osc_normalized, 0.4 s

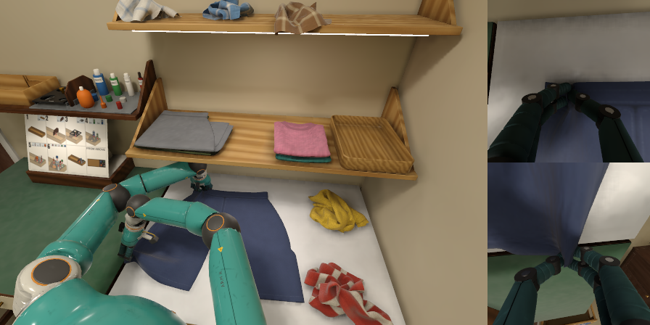R 307 330 837, -22 31 -92, -94 -33 11, 0, tips 0 -9 145, 12 7 146, -12 3 147. L 710 289 817, 35 25 -90, 29 -95 -15, 0, tips 0 7 145, 12 -5 148, -12 -7 147. Base. Camera 26 -250 1601, 72 34 -60, 42 -91 -1

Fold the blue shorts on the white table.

[0.054, -0.135, 0.349, 0.054, -0.037, -0.022, 1.00, 0.000, -0.038, 0.025, 0.000, 0.031, 0.019, 0.000, 0.031, 0.019, 0.016, -0.049, 0.144, 0.064, -0.156, -0.027, 1.00, 0.000, 0.000, 0.000, 0.000, 0.000, 0.000, 0.000, 0.000, 0.000, 0.000, 0.000, 0.000]
